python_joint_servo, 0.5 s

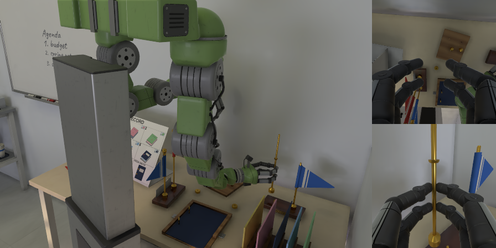R joints -30 -2 32 27 -90 -73 -122, 608 -135 163, 90 -44 1, -44 -90 0, 2, tips 19 -8 146, 18 9 146, -18 9 147, -18 -9 146. L joints 0 -1 84 30 120 148 -129, 547 195 333, 0 0 -100, 35 -94 0, 34, tips 18 25 147, 18 -25 146, -18 -25 146, -18 25 146. Torso joints 847. Base. Camera -428 -737 815, 62 70 -36, 75 -66 2
right.servo_j([-0.522, -0.034, 0.557, 0.479, -1.569, -1.278, -2.121])
right.gripper.move(0.002)
right.move_thumb(0.019, -0.008, 0.146)
right.move_index(0.018, 0.009, 0.146)
right.move_middle(-0.018, 0.009, 0.147)
right.move_ring(-0.018, -0.009, 0.146)
left.servo_j([-0.006, -0.012, 1.462, 0.521, 2.088, 2.589, -2.258])
left.gripper.move(0.034)
left.move_thumb(0.018, 0.025, 0.147)
left.move_index(0.018, -0.025, 0.146)
left.move_middle(-0.018, -0.025, 0.146)
left.move_ring(-0.018, 0.025, 0.146)
torso.move(0.847)
base.move(0.000, 0.000, 0.000)

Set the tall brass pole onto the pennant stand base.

right.servo_j([-0.470, -0.086, 0.566, 0.498, -1.623, -1.230, -2.119])
right.gripper.move(0.000)
right.move_thumb(0.019, 0.000, 0.143)
right.move_index(0.018, -0.001, 0.142)
right.move_middle(-0.018, -0.003, 0.141)
right.move_ring(-0.018, 0.001, 0.142)
left.servo_j([-0.005, -0.011, 1.461, 0.521, 2.089, 2.588, -2.258])
left.gripper.move(0.035)
left.move_index(0.018, -0.025, 0.147)
left.move_middle(-0.018, -0.025, 0.147)
left.move_ring(-0.018, 0.025, 0.147)
